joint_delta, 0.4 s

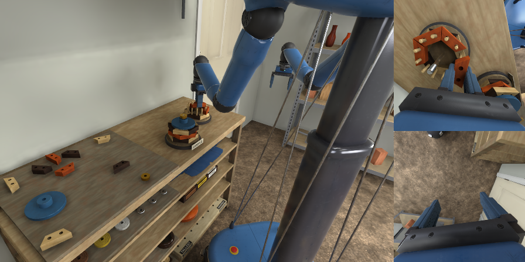R joints 5 37 75 0 -112 23, 637 -261 175, 0 0 -100, 46 89 0, 94. L joints 6 22 89 0 -112 86, 556 267 115, 0 0 -100, -100 -5 0, 25. Torso joints 714. Base. Camera -589 555 613, 84 -21 -49, -21 -98 5

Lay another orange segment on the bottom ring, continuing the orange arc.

R501500499501500500500 L494500498502502507475 B500500500
